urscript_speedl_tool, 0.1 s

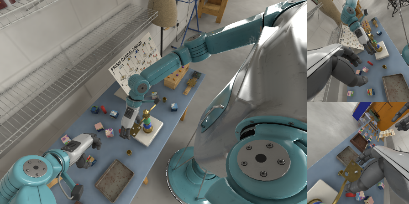R -111 652 293, 0 100 0, -52 0 -85, 72, tips 16 3 125, 24 90 125, 7 90 125. L -215 513 141, 0 100 0, -21 0 -98, 41, tips 15 -19 124, 24 -74 125, 7 -75 125. Base. Camera 875, -2 83 56, 100 3 0

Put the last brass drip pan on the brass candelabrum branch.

speedl(in_tool([0.000, 0.000, -0.014, 0.00, 0.00, 0.00]), a=5) # right
rq_move(63) # right
set_thumb([0.000, 0.000, 0.000]) # right
set_index([0.000, 0.000, 0.000]) # right
set_middle([0.000, 0.000, 0.000]) # right
speedl(in_tool([0.000, 0.000, 0.000, 0.00, 0.00, 0.00]), a=5) # left
rq_move(147) # left
set_thumb([0.000, 0.000, 0.000]) # left
set_index([0.000, 0.000, 0.000]) # left
set_middle([0.000, 0.000, 0.000]) # left
set_base([0.000, 0.000, 0.00])
